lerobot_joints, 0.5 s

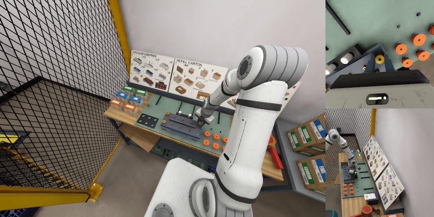R joints -17 34 123 0 23 -143, 477 124 880, 0 0 -100, -34 -94 0, 25. Torso joints 549. Base. Camera -9 185 1573, 55 28 -79, 46 -89 0
{"j1.pos": -16.5, "j2.pos": 34.2, "j3.pos": 122.7, "j4.pos": -0.3, "j5.pos": 23.3, "j6.pos": -143.3, "grip.pos": 23, "t1.pos": 548.9, "forward.pos": 0.0, "left.pos": 0.0, "turn_left.pos": 0.0}

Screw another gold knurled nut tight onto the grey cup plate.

{"j1.pos": -16.5, "j2.pos": 34.2, "j3.pos": 122.6, "j4.pos": 0.0, "j5.pos": 23.4, "j6.pos": -116.8, "grip.pos": 0, "t1.pos": 548.9, "forward.pos": 0.2, "left.pos": 0.0, "turn_left.pos": 0.0}
